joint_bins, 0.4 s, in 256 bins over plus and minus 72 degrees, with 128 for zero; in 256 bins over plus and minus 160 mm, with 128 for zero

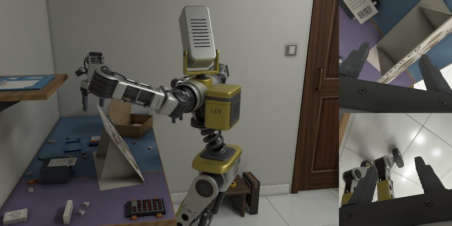R joints 102 79 -113 134 84 -80 65, 301 -289 117, 0 0 -100, -17 -99 0, 60. L joints 127 56 -108 105 107 -90 38, 439 252 316, 17 -3 -98, -17 -98 0, 79. Torso joints 415. Base. Camera -489 1263 685, 46 -84 -29, -88 -47 -1

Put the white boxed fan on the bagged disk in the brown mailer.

128 128 128 128 128 128 128 138 128 128 128 128 128 128 128 183 128 133 128 145
